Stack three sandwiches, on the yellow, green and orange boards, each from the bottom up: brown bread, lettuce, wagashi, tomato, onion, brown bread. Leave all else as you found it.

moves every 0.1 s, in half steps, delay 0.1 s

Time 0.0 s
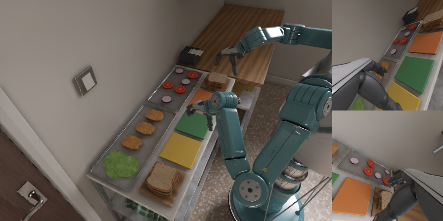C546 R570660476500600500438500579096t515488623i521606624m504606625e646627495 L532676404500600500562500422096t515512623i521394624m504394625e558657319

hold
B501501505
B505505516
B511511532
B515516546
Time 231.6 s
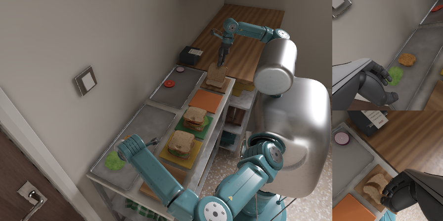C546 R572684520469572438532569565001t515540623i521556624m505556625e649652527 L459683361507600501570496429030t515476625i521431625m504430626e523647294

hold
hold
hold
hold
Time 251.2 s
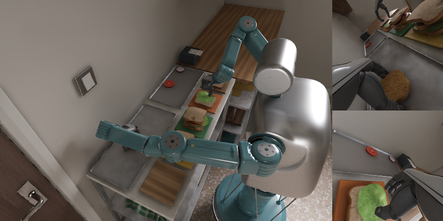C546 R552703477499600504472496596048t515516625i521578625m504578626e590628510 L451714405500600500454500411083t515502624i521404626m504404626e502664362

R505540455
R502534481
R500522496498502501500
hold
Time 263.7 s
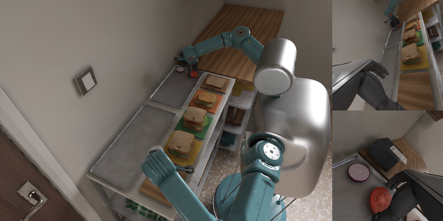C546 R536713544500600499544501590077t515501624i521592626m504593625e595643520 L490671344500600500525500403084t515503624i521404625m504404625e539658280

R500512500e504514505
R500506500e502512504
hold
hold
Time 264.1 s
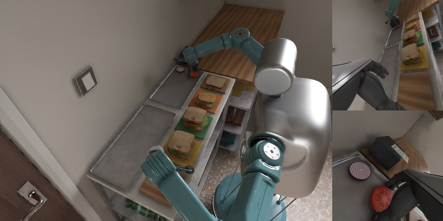C546 R536714544500600499544501590077t515501624i521592626m504592625e595646520 L490671344500600500525500403084t515503624i521404625m504404625e539658280

R501504502498500501500t500503500i500498500m500497500
Rt500509500i500492500m500495500
Rt500505500i500490500m500495500
R501504502t500505500i500496500m500495501
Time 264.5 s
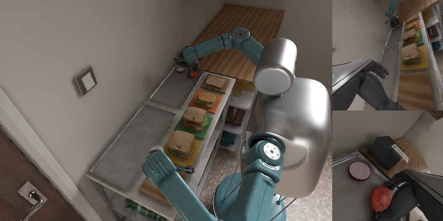C546 R536714544500600499544501590069t515505624i521589625m504590625e595646520 L490671344500600500525500403084t515503624i521404625m504404625e539658280

R500504500496500502500t500505500i500495500m500495500
Ri500495500m500495500
hold
Rt500502500i500499500m500499500
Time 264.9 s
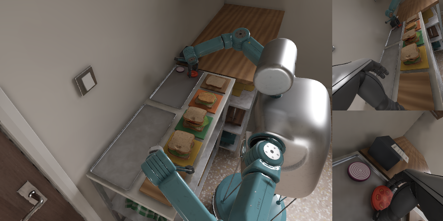C546 R536714544499600499544502590065t515507624i521587625m504587625e596646520 L490671344500600500525500403084t515503624i521404625m504404625e539658280

Rt500506500i500496500m500498500
Rt500508500
R500506500i500495500
R499504498504500498500m500497500
R498500496511500495500i500495500
R498496496516500492500
R501492497522500489500i500495500
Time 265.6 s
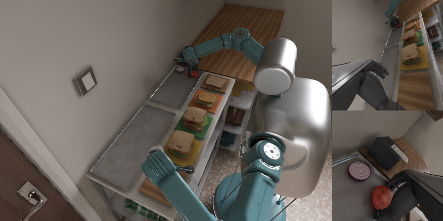C546 R536714544502600504544496590063t515509624i521586625m504586625e594645519 L490671344500600500525500403084t515503624i521404625m504404625e539658280

R503492505518500491500t500507500m500497500
R509496518
R514498529
R515500531
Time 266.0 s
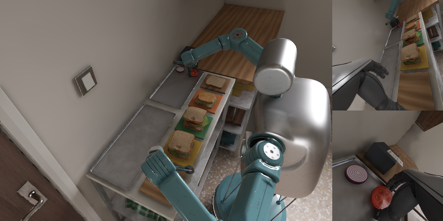C546 R537713546506599513544485589061t515509624i521585625m504585625e592645518 L490671344500600500525500403084t515503624i521404625m504404625e539658280

R511500522
hold
hold
Ri500496500
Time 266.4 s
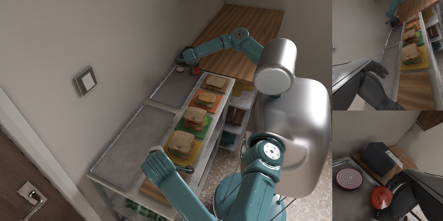C546 R539712550506599513544486589060t515509624i521584625m504585625e595645520 L490671344500600500525500403084t515503624i521404625m504404625e539658280

hold
R501500502m500498500
R504502509t500503500i500499500m500501500
R508500516t500495500i500506500m500506500
R507498514t500490500i500510500m500509500
R503492505498498501500t500491500i500509500m500508500
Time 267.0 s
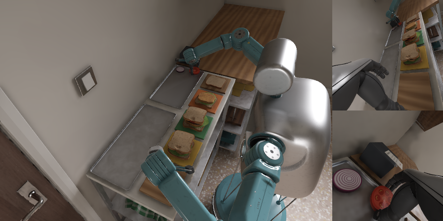C546 R540712552506599513544486589067t515506624i521588625m504589625e596645520 L490671344500600500525500403084t515503624i521404625m504404625e539658280

R498490496493490504500
R498488492485480505500
R498486492481474507500
R499488494483466506500
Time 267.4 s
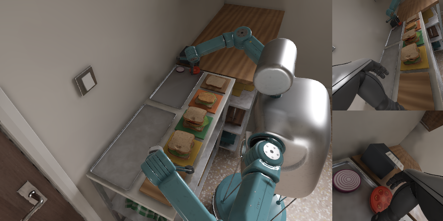C546 R540711552504600508538491592081t515499624i521595625m504595625e599644522 L490671344500600500525500403084t515503624i521404625m504404625e539658280

R498494496488438503500e570510526
R499498498496406502500
R502498499498390501500
R501498497500386500500
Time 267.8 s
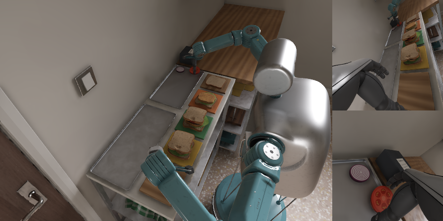C546 R540709550500600500485500599082t515498624i521595625m504595625e618646528 L490671344500600500525500403084t515503624i521404625m504404625e539658280

R499500498501390502500
R500500500499398503500
R500502504499418503500
R502504508501444502500e521506501
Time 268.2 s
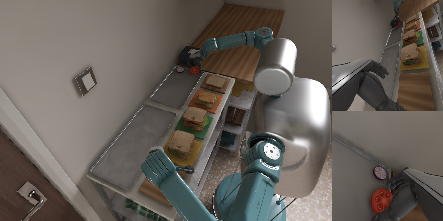C546 R540709550500600500421500562082t515498624i521595625m504595625e632651529 L490671344500600500525500403084t515503624i521404625m504404625e539658280

R504510509500462500500
R504510509500468500500
R504516507500476500500
R501522502
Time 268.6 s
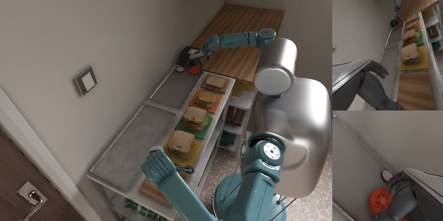C546 R541711552500600500407500537082t515498624i521595625m504595625e634652529 L490671344500600500525500403084t515503624i521404625m504404625e539658280

R500520500
hold
hold
hold
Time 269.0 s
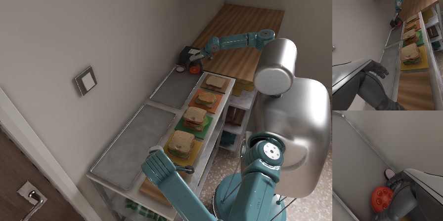C546 R541714552500600500406500535082t515498624i521595625m504595625e633653530 L490671344500600500525500403084t515503624i521404625m504404625e539658280

Rt501504500i500496500m500496500
Rt501509500i500491500m500490500
Rt500512500i500488500m500488500
Rt500503500i500498500m500499500
Rt500505500i500498500m500499500
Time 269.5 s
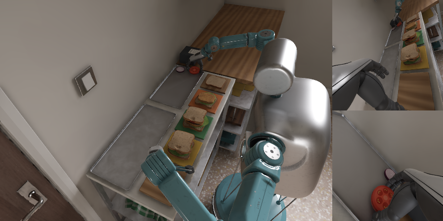C546 R541714552500600500406500535066t515505624i521586625m504586625e633653530 L490671344500600500525500403084t515503624i521404625m504404625e539658280

Rt500505500i500498500m500499500
hold
hold
Rm500497500
Rt500504500i500497500
hold
Rt500505500
hold
hold
Ri500497500
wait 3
R500498500
R500490500
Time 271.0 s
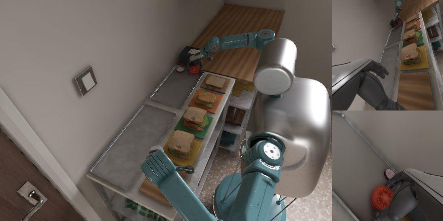C546 R541714552500600500406500535065t515507624i521586625m504587625e633653530 L490671344500600500525500403084t515503624i521404625m504404625e539658280

R501478497
R501466493
R502460486
R503462474
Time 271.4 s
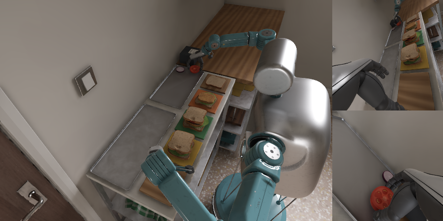C546 R541708550500600500406500535064t515507624i521586625m504587625e635652529 L490671344500600500525500403084t515503624i521404625m504404625e539658280

R503472470
R502484481m500497500
Rt500505500
R502500499i500497500
